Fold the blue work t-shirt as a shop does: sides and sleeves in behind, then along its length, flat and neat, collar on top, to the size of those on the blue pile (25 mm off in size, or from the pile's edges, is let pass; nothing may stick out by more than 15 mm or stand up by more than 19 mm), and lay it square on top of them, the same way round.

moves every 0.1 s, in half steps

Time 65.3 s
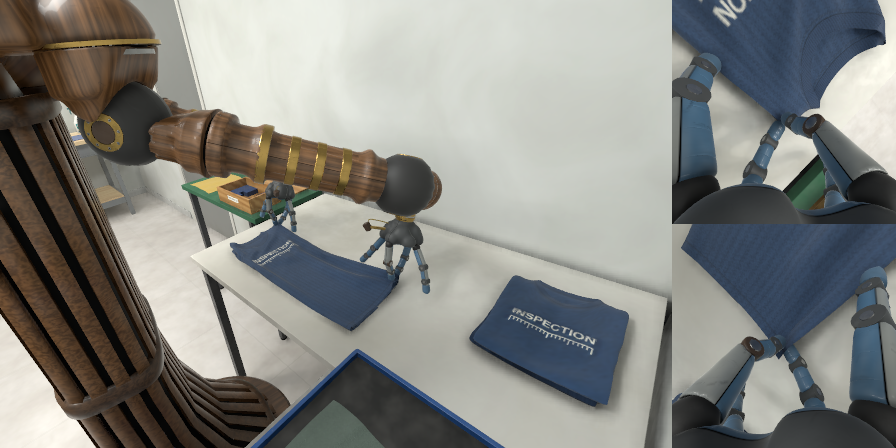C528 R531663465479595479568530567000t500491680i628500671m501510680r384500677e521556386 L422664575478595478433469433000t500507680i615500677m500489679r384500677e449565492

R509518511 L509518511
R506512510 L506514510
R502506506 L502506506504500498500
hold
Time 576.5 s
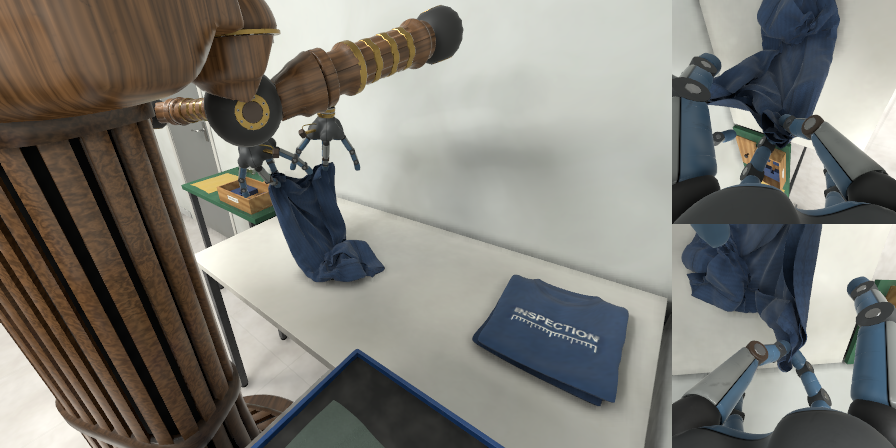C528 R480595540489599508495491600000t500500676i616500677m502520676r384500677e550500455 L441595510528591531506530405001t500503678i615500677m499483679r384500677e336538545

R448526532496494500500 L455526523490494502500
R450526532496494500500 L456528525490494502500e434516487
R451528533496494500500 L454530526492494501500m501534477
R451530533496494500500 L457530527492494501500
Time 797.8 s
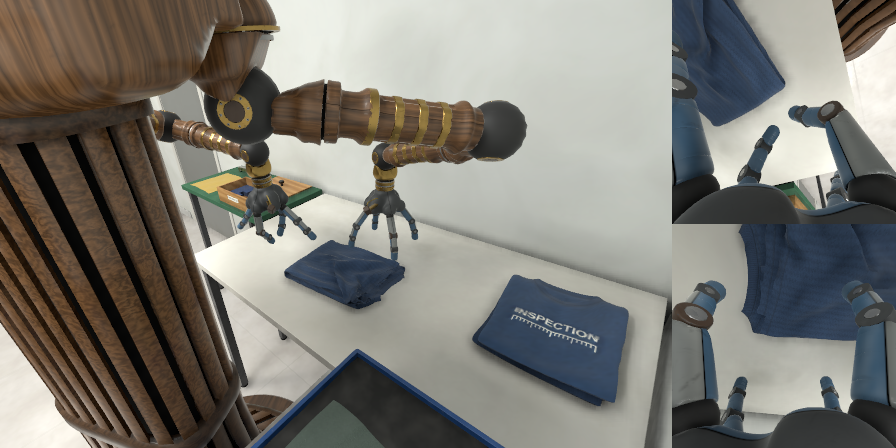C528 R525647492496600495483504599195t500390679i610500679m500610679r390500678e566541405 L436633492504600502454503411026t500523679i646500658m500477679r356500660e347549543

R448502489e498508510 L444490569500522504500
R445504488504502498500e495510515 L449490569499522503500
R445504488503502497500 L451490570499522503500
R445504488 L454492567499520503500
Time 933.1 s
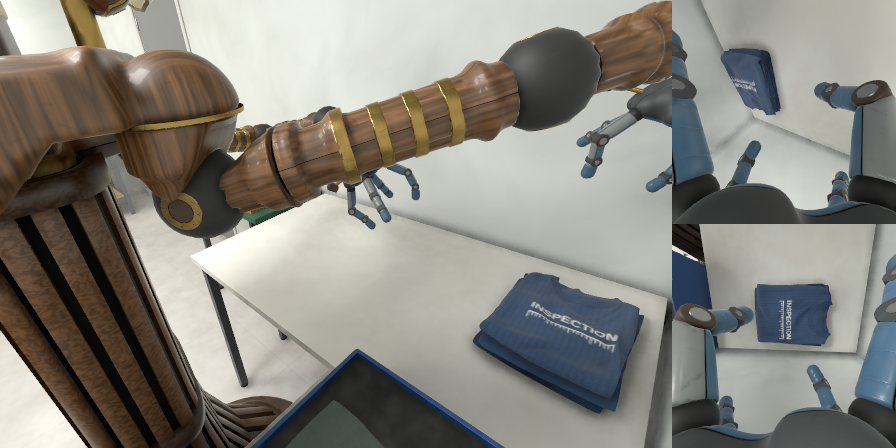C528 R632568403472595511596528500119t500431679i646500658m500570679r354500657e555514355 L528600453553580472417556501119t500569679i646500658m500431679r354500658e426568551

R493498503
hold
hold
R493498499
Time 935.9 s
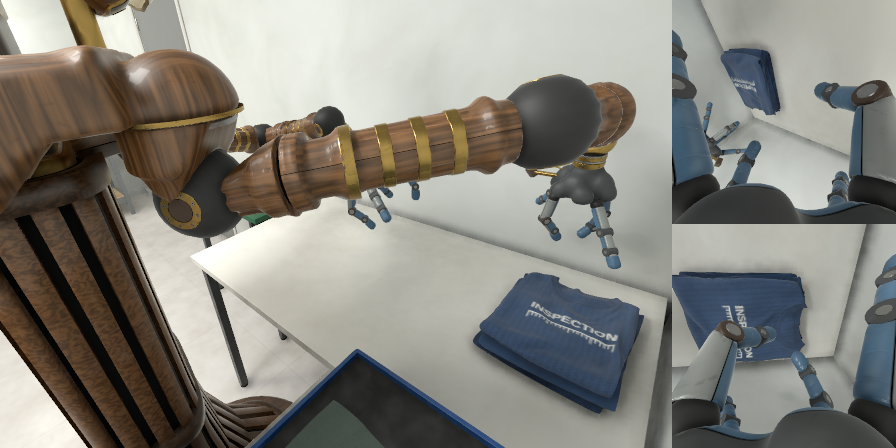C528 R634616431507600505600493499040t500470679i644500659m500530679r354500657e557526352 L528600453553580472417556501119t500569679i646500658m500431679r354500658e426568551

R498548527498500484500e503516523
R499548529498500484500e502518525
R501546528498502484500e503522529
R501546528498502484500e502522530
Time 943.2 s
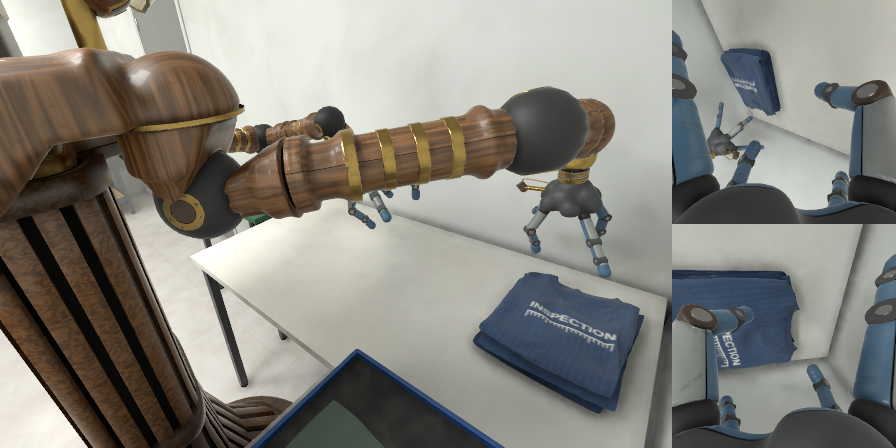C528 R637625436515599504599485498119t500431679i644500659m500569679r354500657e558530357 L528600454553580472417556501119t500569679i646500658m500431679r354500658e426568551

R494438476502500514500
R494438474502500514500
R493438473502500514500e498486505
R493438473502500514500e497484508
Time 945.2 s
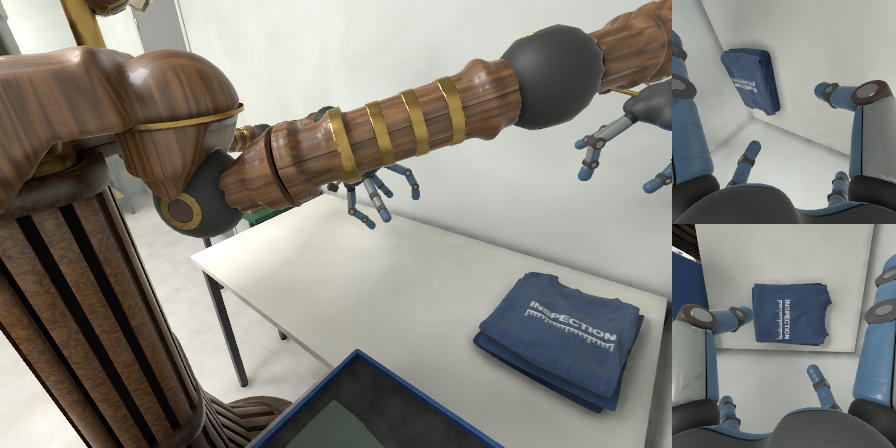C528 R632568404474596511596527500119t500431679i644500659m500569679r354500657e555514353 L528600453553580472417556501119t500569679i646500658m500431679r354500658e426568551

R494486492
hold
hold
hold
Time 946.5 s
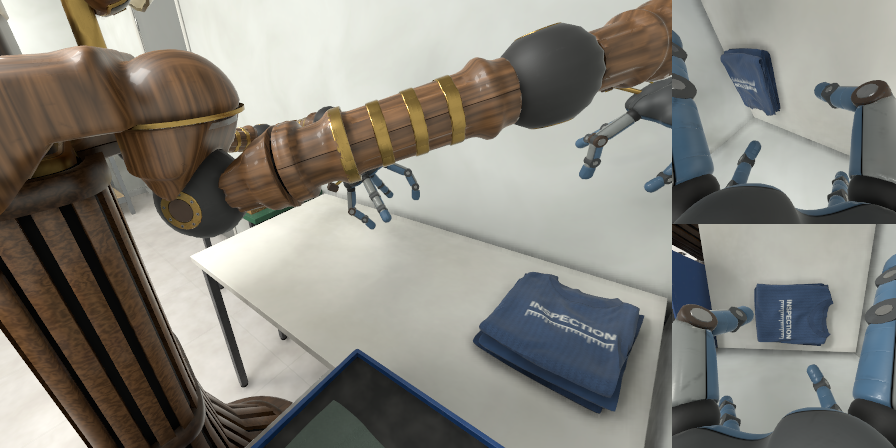C528 R631568403473596511596527500119t500431679i644500659m500569679r354500657e554513351 L528600454553580472417556501119t500569679i646500658m500431679r354500658e426568551

R467504468505500496500
R463506463506502493500e485486417
R458508461508502492500e478484412
R455508460508502492500
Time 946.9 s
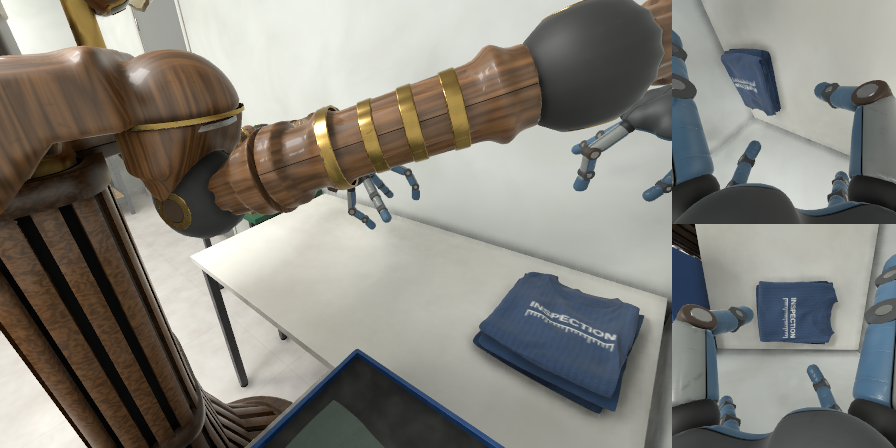C528 R624570395478597514598522500119t500431679i644500659m500569679r354500657e549509330 L528600453553580472417556501119t500569679i646500658m500431679r354500658e426568551

R454508458508502492500
R455508456508502494500
R455508454508500494500e466498423
R455510456508500492500
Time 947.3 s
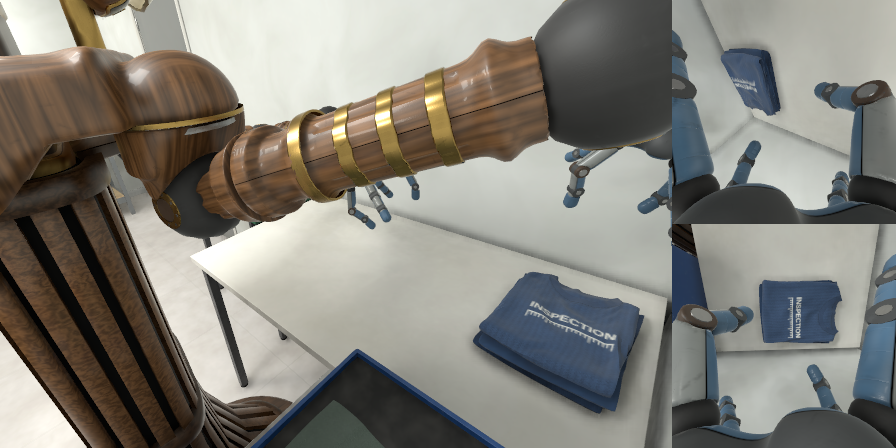C528 R615573386484597519599516501119t500431679i644500659m500569679r354500657e541507310 L528600454553580472417556501119t500569679i646500658m500431679r354500658e426568551

R458508461506502493500
R461506464507502495500
R468506470505500496500
R477504477504500498500e482504473
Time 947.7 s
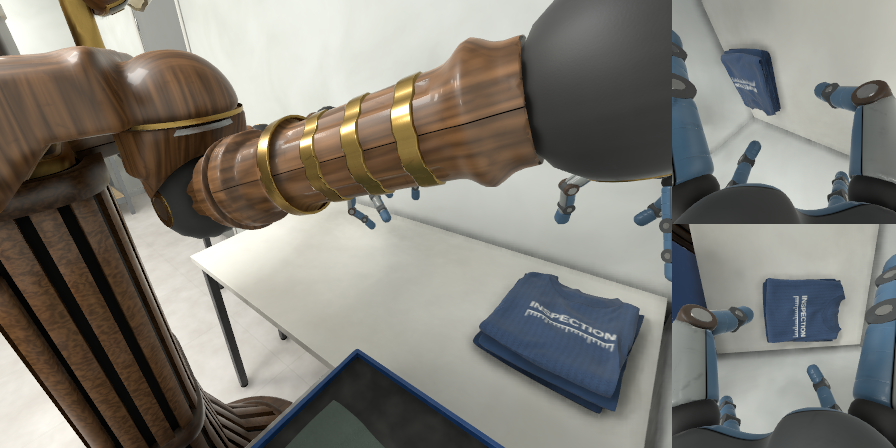C528 R608575379489597523599511500119t500431679i644500659m500569679r354500657e533507296 L528600453553580472417556501119t500569679i646500658m500431679r354500658e426568551

R486500488502500499500e494500492
Re500502500
R496498502
hold
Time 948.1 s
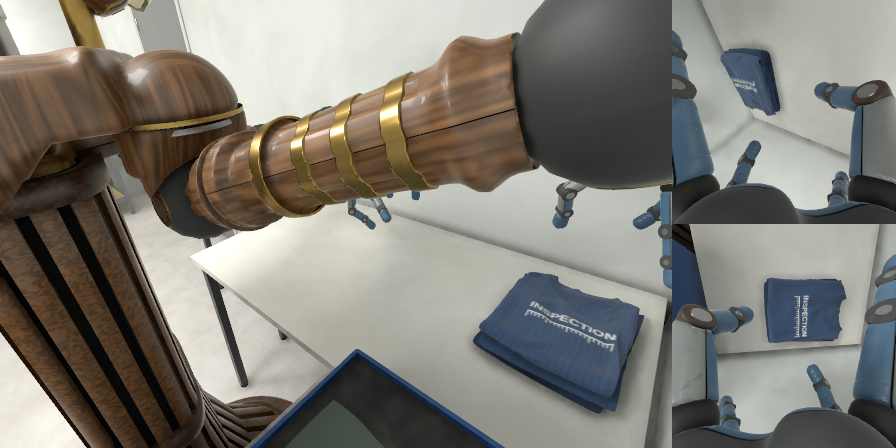C528 R606575377490597524599510500119t500431679i644500659m500569679r354500657e531507294 L528600454553580472417556501119t500569679i646500658m500431679r354500658e426568551

hold
hold
hold
R498496501
hold
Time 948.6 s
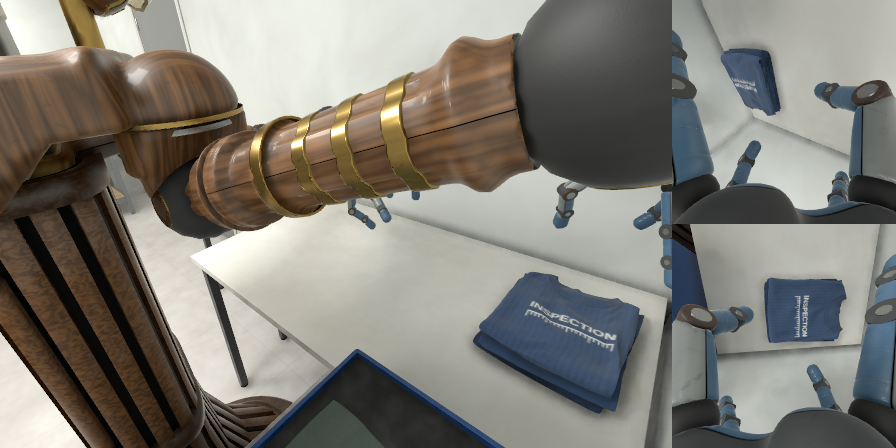C528 R606575377490597524599510500119t500431679i644500659m500569679r354500657e531507294 L528600453553580472417556501119t500569679i646500658m500431679r354500658e426568551

hold
hold
hold
hold
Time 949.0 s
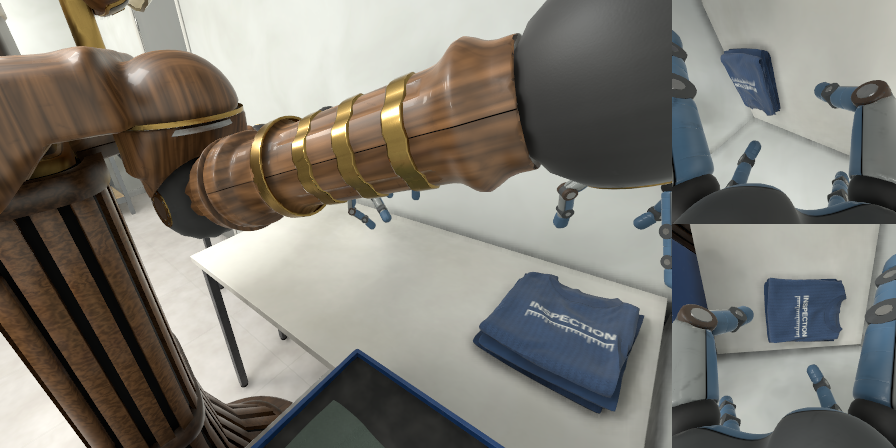C528 R606575377490597524599510500119t500431679i644500659m500569679r354500657e531507294 L528600453553580472417556501119t500569679i646500658m500431679r354500658e426568551

hold
hold
hold
hold
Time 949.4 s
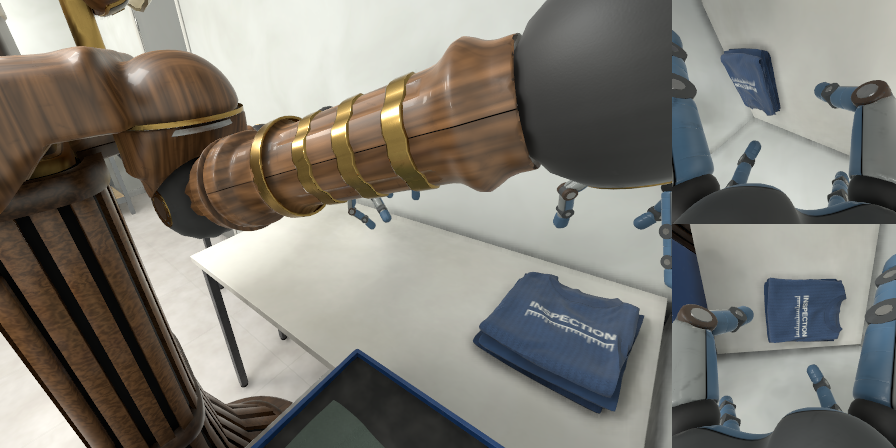C528 R606575377490597524599510500119t500431679i644500659m500569679r354500657e531507294 L528600453553580472417556501119t500569679i646500658m500431679r354500658e426568551

done
